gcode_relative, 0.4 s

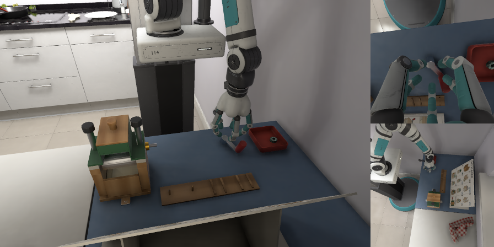R 419 158 67, -6 -3 -100, 86 50 -7, 50, tips 0 -33 147, 31 -10 147, 19 27 146, -20 26 147, -31 -10 147. Base. Camera 967 -90 534, -79 15 -60, 19 98 -1

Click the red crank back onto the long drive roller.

G91 G1 X-9.6 Y-4.7 Z-31.0 A-0.2 B-0.4 C-1.3 S49.6
M100 (thumb) 0.0 1.0 0.0
M100 (ring) 1.1 -1.0 0.0
M100 (little) 1.1 -0.8 -0.5
